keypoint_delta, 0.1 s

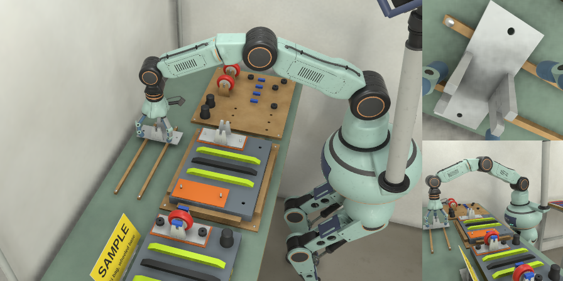R -179 1041 1174, 0 100 0, -28 0 -96, 99, tips 0 -58 147, 50 29 147, -50 29 147. Base. Camera 1074, 1 68 73, 100 -1 0

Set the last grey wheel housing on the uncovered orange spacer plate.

R500500500499499496501499505t500504500i495497500m505497500 B500500500
